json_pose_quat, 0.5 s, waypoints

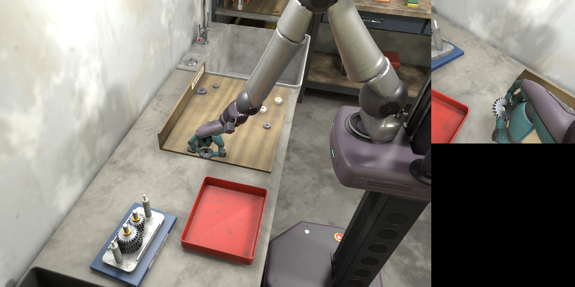R 527 56 928, 2 18 -98, 99 -11 0, 24, tips 17 20 106, 17 73 107, 7 45 63, -10 43 56, -22 42 51. Base. Camera 357 810 1697, 13 -72 -68, -98 -20 1
{"arm": {"position": [0.527, 0.056, 0.928], "rotation": [0.060, -0.742, -0.665, -0.065], "gripper": 0.024, "thumb": [0.017, 0.020, 0.106], "index": [0.017, 0.073, 0.107], "middle": [0.007, 0.045, 0.063], "ring": [-0.010, 0.043, 0.056], "little": [-0.022, 0.042, 0.051]}, "base": [0.000, 0.000, 0.000]}

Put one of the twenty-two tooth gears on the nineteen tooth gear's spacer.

{"arm": {"position": [0.555, 0.112, 1.031], "rotation": [0.064, -0.703, -0.706, -0.061], "gripper": 0.009, "thumb": [0.017, 0.024, 0.106], "index": [0.017, 0.068, 0.106], "middle": [0.007, 0.045, 0.064]}}
